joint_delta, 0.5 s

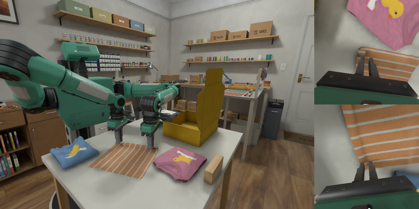R joints 119 10 -116 117 -71 61 67, 418 25 35, 0 1 -100, 47 -88 -1, 13. L joints 93 31 -92 101 93 -90 -83, 571 105 35, -2 1 -100, 46 -89 -2, 13. Torso joints 473. Base. Camera 1047 -321 401, -69 68 -25, 70 71 0

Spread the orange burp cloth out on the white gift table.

R500496491501496491501500 L496500498501495504502500 B500500500
